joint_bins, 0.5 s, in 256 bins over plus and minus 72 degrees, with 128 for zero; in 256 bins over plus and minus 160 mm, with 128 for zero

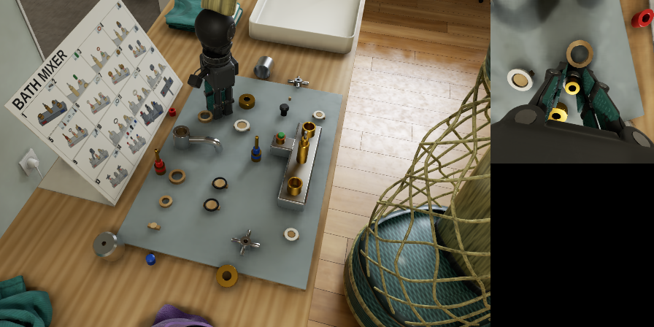R joints 117 27 11 105 -67 -24 32, 674 -331 34, 0 0 -100, 23 -97 0, 27. Torso joints 814. Camera 845 462 797, -18 -60 -78, -96 29 0

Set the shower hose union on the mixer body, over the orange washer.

133 125 127 133 129 129 132 0 128
